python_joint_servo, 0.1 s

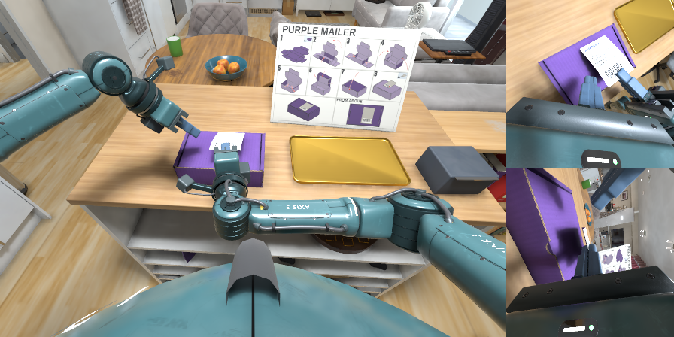R joints 52 10 -90 101 -28 -82 -1, 510 65 980, 98 14 -17, 17 2 99, 0. L joints 67 46 -65 96 84 -67 -1, 542 142 1007, 28 -49 -83, -73 -67 15, 0. Torso joints 441. Base. Head 0 49. Camera 107 1 1367, 66 0 -75, 0 -100 0
right.servo_j([0.908, 0.180, -1.571, 1.758, -0.488, -1.435, -0.023])
right.gripper.move(0.000)
left.servo_j([1.164, 0.808, -1.126, 1.684, 1.465, -1.162, -0.013])
left.gripper.move(0.000)
torso.move(0.441)
base.move(0.000, 0.000, 0.000)
head.move(0.001, 0.849)

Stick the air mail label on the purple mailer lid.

right.servo_j([0.879, 0.176, -1.590, 1.709, -0.527, -1.408, 0.015])
left.servo_j([1.177, 0.698, -1.144, 1.574, 1.435, -1.155, -0.033])
head.move(0.003, 0.849)
